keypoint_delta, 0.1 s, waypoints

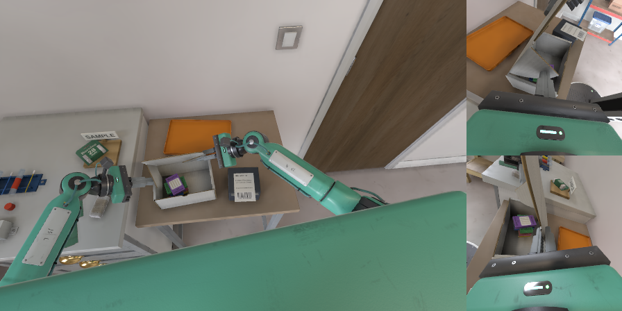R -115 660 416, -90 43 2, -21 -48 85, 5. L -283 687 332, 76 55 35, 42 1 -91, 0. Base. Head -11 57. Camera 837, 0 84 54, 100 0 0

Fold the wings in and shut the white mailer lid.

R501509487498495515500497504 L498508496503498494500498502 B500500500 E504498
